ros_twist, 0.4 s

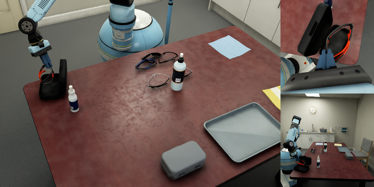R 814 -168 872, 14 39 -91, 90 -44 -5, 5. Camera 1795 604 1819, -69 -19 -70, -30 95 3

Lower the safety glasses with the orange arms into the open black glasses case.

twist: {linear: {x: -0.012, y: 0.011, z: -0.062}, angular: {x: 0.00, y: 0.00, z: 0.00}}
gripper: {position: 0.006}
